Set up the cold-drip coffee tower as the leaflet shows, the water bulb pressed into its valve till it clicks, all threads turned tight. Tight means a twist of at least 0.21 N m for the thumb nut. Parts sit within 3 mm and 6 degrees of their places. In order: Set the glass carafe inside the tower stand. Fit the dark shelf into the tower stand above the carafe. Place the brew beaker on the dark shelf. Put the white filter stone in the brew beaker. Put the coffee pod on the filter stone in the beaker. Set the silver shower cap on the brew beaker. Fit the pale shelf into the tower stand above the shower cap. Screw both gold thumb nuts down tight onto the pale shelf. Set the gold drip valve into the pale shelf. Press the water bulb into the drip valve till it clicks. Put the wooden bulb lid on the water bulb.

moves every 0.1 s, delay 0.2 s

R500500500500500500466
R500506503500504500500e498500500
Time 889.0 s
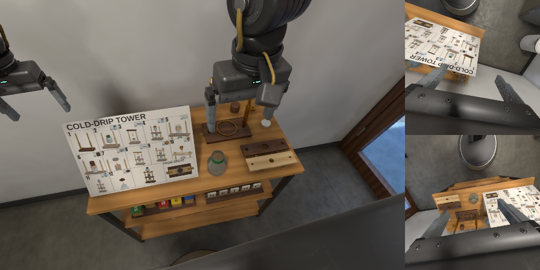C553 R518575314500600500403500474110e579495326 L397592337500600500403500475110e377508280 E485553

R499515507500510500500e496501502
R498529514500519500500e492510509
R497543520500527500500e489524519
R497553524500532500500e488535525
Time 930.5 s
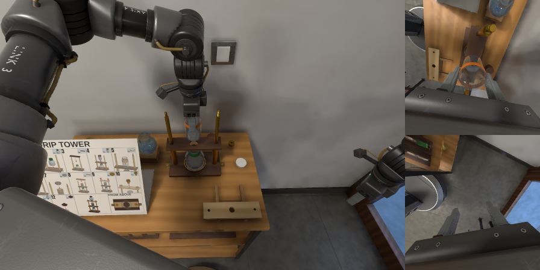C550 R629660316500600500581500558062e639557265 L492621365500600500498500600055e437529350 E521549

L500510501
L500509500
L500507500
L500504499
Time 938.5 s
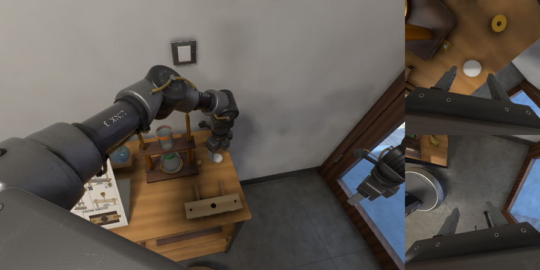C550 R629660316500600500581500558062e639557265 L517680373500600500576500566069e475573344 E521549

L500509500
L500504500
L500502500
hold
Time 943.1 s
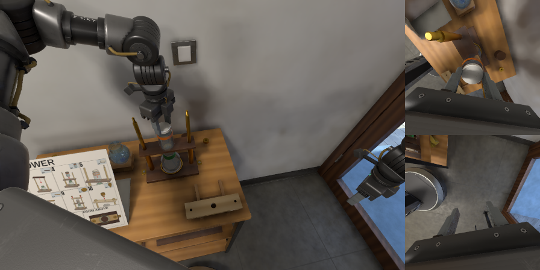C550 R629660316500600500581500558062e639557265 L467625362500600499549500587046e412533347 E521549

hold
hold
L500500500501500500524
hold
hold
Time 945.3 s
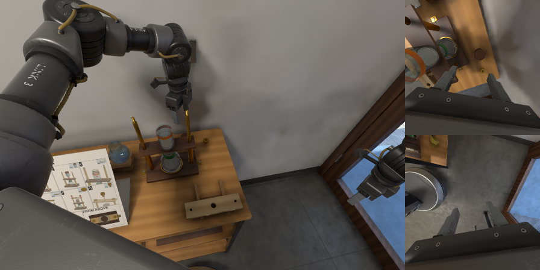C550 R629659316500600500581500558062e639556265 L480638390500600499542500591070e436542353 E521549

L502552514
L501538512
L500525508
L499512504
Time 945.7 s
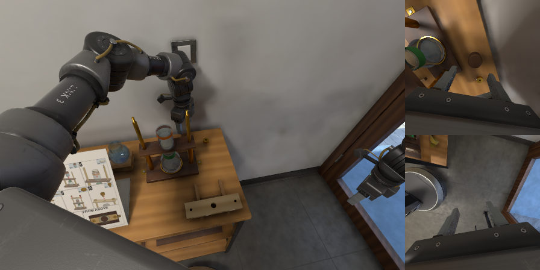C550 R629659316500600500581500558062e639556265 L481661395500600499541500591070e448561353 E521549

L499506501
hold
L500501500500499500500
hold
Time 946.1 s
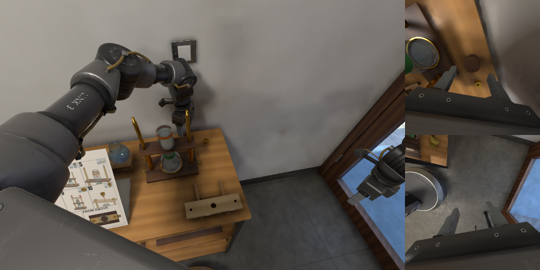C550 R629659316500600500581500558062e639556265 L481664397500600500542500591070e449564352 E521549

hold
hold
L500510499
L500519499
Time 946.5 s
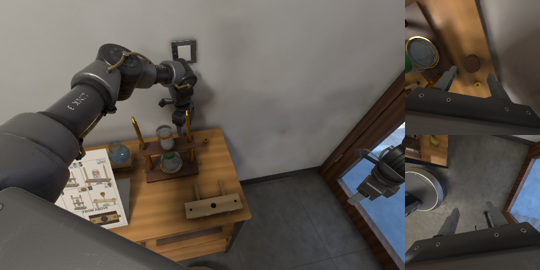C550 R629659316500600500581500558062e639556265 L481664397500600500541500591070e449564352 E521549

L500526499
L500526500
L500522500
L500516500
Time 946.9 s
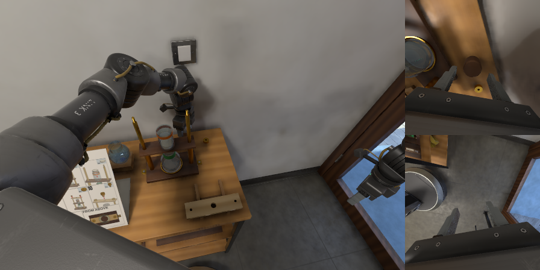C550 R629659316500600500581500558062e639556265 L481673396500600500541500591070e453572350 E521549

L500509500
L500505499
hold
hold
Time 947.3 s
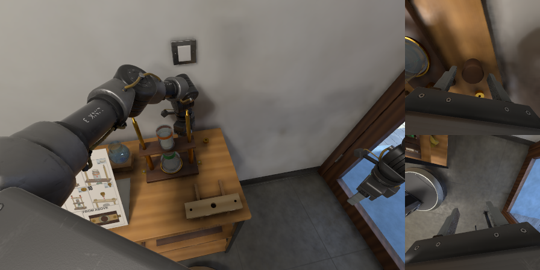C550 R629659316500600500581500558062e639556265 L481678396500600500541500591070e455575349 E521549

hold
L500500500500500500460
L500500500500500500460
L500500500500501500460
L500500500500500500460
L500500500500500500460
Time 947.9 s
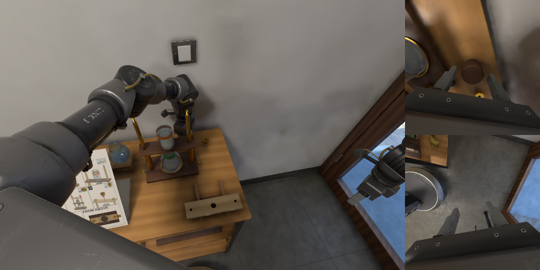C550 R629659316500600500581500558062e639556265 L481678397500600500541500591058e456576349 E521549

L500500500500500500490
L500495499500500500490
L500486498500500500490
L499472495500501500500
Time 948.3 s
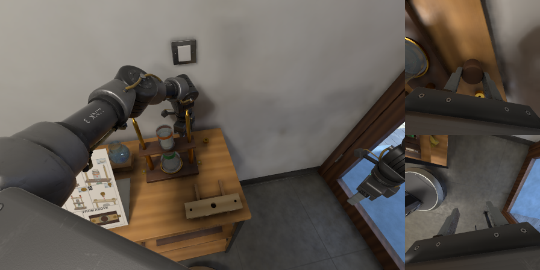C550 R629659316500600500581500558062e639556265 L481678397500600500541500591046e455576349 E521549

L498458489500502500500
L497448486500502500500
L496444486
L495443487
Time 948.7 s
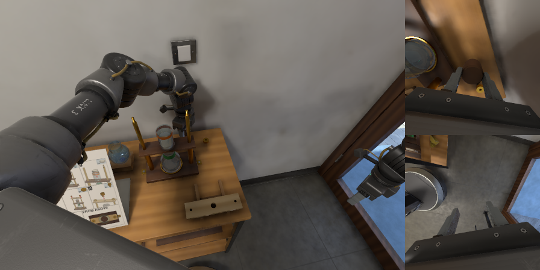C550 R629659316500600500581500558062e639556265 L481666394500600501543499591046e444563353 E521549

L495443488
L495443487
L494444487e482461496
L493444486499499500500e485457494
